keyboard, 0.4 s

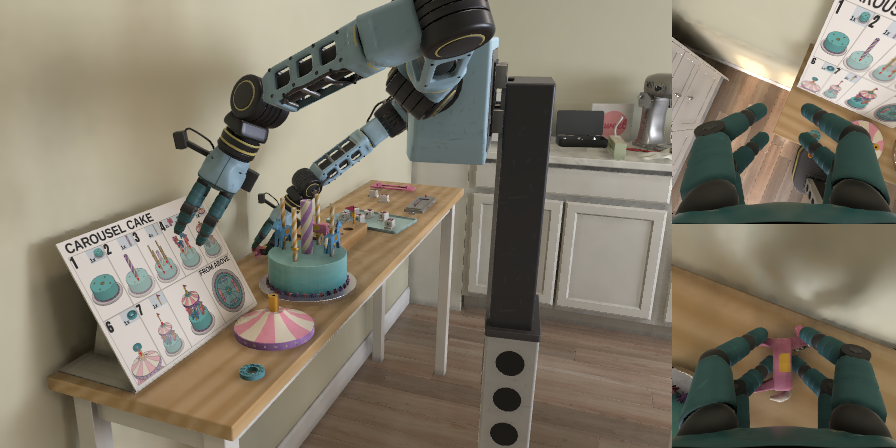R -211 575 1680, -59 81 1, 1 0 100, 32, tips 19 -24 131, 19 24 131, -19 12 132, -19 -15 132. L -220 289 934, -50 87 1, 2 -1 100, 34, tips 19 25 131, 19 -25 131, -19 -25 131, -19 25 131. Base. Camera 1483, 0 29 96, 100 0 0

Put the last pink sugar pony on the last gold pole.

R> d8 r7 w4 e1 L> a1
